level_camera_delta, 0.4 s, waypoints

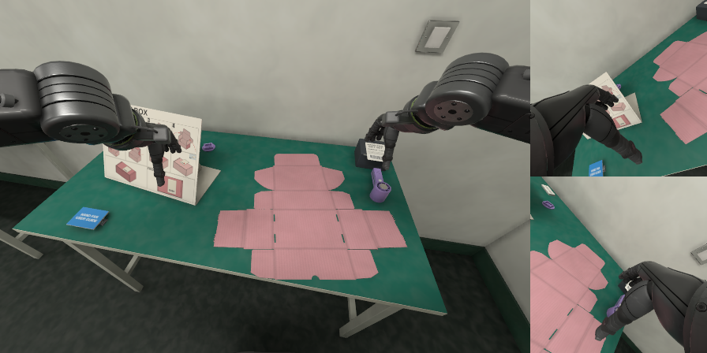R 255 294 374, 0 100 0, 0 0 100, 81, tips 13 -10 103, 18 89 104, 3 90 105, -11 90 102, -24 88 86. L -199 288 321, 0 100 0, 0 0 -100, 81, tips 13 10 103, 18 -89 104, 3 -90 105, -11 -90 102, -24 -88 86. Base. Camera 602, 0 71 70, 100 0 0

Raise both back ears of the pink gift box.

R501500501500500500500 L500499501 B507439501
